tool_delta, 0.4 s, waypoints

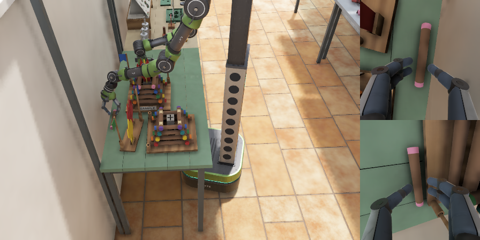R -310 1327 1786, 0 97 -26, 2 -26 -97, 29, tips 0 -24 145, 12 23 146, -12 23 146. L -472 1329 1422, 11 95 -30, -99 10 -6, 30, tips 0 24 146, 12 -23 147, -12 -23 147. Base. Camera 2203, -3 71 71, 100 4 0

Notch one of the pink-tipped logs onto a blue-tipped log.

R500500500t500500500i500500500m500500500 L489505536500500500499t500500500i500500500m500500500 B500500500
